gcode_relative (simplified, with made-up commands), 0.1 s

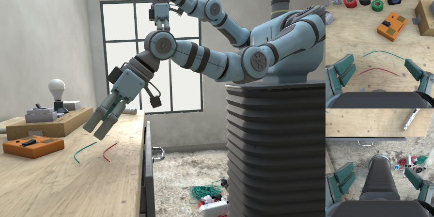R 481 1 1180, 0 0 -100, 0 -100 0, 120. L 667 387 964, 66 0 -75, 5 -100 4, 120. Camera 546 919 1070, -6 -99 -14, -100 6 -5

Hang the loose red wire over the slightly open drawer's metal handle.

T2 G91 G1 X0.7 Y0.1 Z-1.1 A-0.1 B0.2 C0.1 S120.0
